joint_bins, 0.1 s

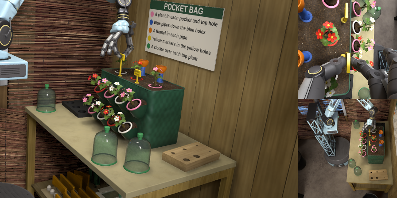R joints -34 40 -65 104 17 59 152, 625 -219 393, -18 -31 -93, -98 13 15, 1, tips 0 -13 175, 30 94 177, 0 11 178, -30 95 176. Torso joints 519. Camera -540 -1615 682, 68 68 -27, 72 -68 11

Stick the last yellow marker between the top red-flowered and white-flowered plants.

128 129 129 129 129 127 128 0 128 128 128 128 128 128 128 128 128 128 128 128 128
